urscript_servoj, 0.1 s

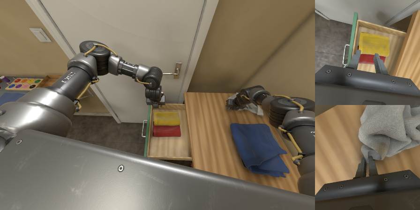R joints 71 27 -117 34 -39 5 113, 686 -459 819, 31 -12 -94, -7 -99 10, 9. L joints 85 15 -109 104 -69 -25 8, 508 98 937, 27 -3 -96, 15 -99 7, 39. Torso joints 849. Base. Head 12 56. Camera 119 16 1533, 55 12 -83, 21 -98 0
servoj([1.2364, 0.4697, -2.0425, 0.5973, -0.6846, 0.0858, 1.9767]) # right
rq_move(235) # right
servoj([1.4863, 0.2535, -1.9061, 1.8167, -1.2043, -0.4379, 0.1315]) # left
rq_move(164) # left
set_torso([0.849])
set_base([0.000, 0.000, 0.0000])
set_head([0.2094, 0.9786])

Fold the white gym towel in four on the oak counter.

servoj([1.2334, 0.4568, -2.0496, 0.5875, -0.6955, 0.0633, 1.9839]) # right
rq_move(241) # right
servoj([1.4863, 0.2528, -1.9058, 1.8145, -1.2041, -0.4365, 0.1301]) # left
set_base([0.000, 0.000, -0.0001])
set_head([0.2109, 0.9757])
